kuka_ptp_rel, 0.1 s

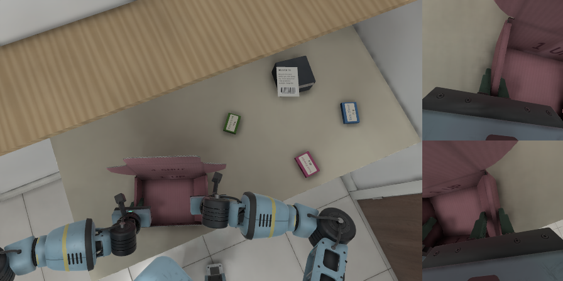R joints 73 40 -72 122 47 -88 83, 421 -130 66, 24 11 -96, -13 -98 -14, 27. L joints 94 31 -108 117 31 -73 93, 452 91 30, 50 -7 -86, -14 -99 0, 9. Torso joints 438. Base. Camera 365 -133 1069, 24 -5 -97, -18 -98 1

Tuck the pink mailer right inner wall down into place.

R: PTP_REL {A1 -1.57, A2 0.13, A3 -3.02, A4 1.54, A5 -8.90, A6 -0.61, A7 2.25}
R: GRIP(11.9)
L: PTP_REL {A1 0.01, A2 -0.02, A3 0.00, A4 0.05, A5 -0.02, A6 -0.08, A7 0.04}
L: GRIP(0.3)
